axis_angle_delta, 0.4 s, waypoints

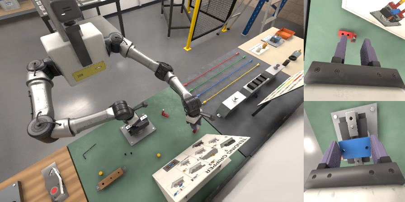R 516 75 137, 0 40 -92, 100 0 0, 63. L 739 348 88, 40 8 -91, 20 -98 0, 32. Base. Camera 893 -89 868, -47 34 -81, 59 81 0

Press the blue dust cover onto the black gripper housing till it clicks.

right position: 0.1 0.1 -1.5; rotation: -0.53 0.49 -0.69 0.4; gripper: 5.3
left position: 0.0 0.0 0.0; rotation: 0.15 0.43 -0.89 0.8
base: 0.0 0.1 0.0
